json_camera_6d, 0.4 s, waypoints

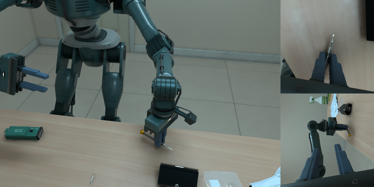R -282 -31 751, 96 27 -6, -23 91 35, 30. L 62 151 820, -2 80 61, -63 46 -63, 10. Camera 631, 0 -81 -58
{"right": {"position": [-0.282, -0.031, 0.751], "rotation": [-0.153, 0.323, -0.934, -0.235, 0.906, 0.351], "gripper": 0.030}, "left": {"position": [0.062, 0.151, 0.820], "rotation": [0.776, 0.396, -0.491, -0.630, 0.459, -0.626], "gripper": 0.010}}

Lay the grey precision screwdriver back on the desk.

{"right": {"position": [-0.282, -0.032, 0.751], "rotation": [-0.154, 0.322, -0.934, -0.234, 0.907, 0.351], "gripper": 0.030}, "left": {"position": [0.062, 0.158, 0.826], "rotation": [0.777, 0.392, -0.493, -0.630, 0.460, -0.626], "gripper": 0.000}}
